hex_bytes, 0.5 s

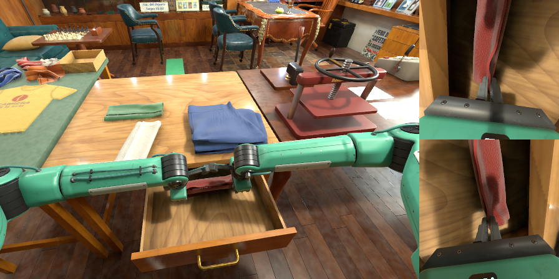R 94 602 419, -4 96 29, -14 -29 94, 6. L -105 604 389, -5 95 30, 14 30 -94, 7. Base. Head -8 42. Camera 1308, 0 67 74, 100 0 0

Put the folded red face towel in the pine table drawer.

80267385A8E07FD7FEF3F80198685D71080A800EEF800800800800800
